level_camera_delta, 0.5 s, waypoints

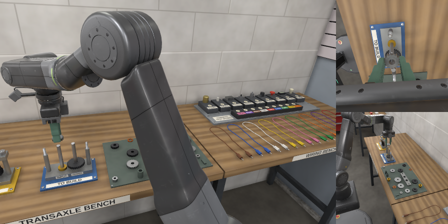R -333 411 610, 0 100 0, -35 0 94, 29. Base. Camera 564, 3 45 89, 100 -6 0

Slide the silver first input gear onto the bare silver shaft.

R497551498500500500471 B500500500
